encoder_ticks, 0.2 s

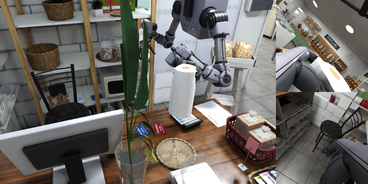R joints -1 24 137 -147 108 -153, 320 -169 204, -28 19 -94, 96 2 -28, 96, tips 15 -12 123, 26 105 124, 5 106 125, -16 106 122, -40 102 103. L joints -2 30 137 109 109 -46, 375 512 395, 61 79 1, 79 -60 -10, 82, tips 15 8 124, 24 -89 126, 5 -90 125, -15 -90 121, -36 -85 109. Torso joints 669. Base. Camera 852 1259 838, -25 -80 -54, -95 30 -1
2035,2322,3610,378,3280,312,96,15,-12,123,26,105,124,5,106,125,-16,106,122,-40,102,103,2021,2393,3608,3286,3285,1530,82,15,8,124,24,-89,126,5,-90,125,-15,-90,121,-36,-85,109,669,0,0,2048

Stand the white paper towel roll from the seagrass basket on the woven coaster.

2035,2320,3610,377,3281,311,96,15,-12,123,26,105,124,5,106,125,-16,106,122,-40,102,103,2043,2417,3554,3314,3281,1562,68,15,0,126,24,-85,125,5,-87,125,-15,-88,122,-36,-83,109,669,0,0,2048
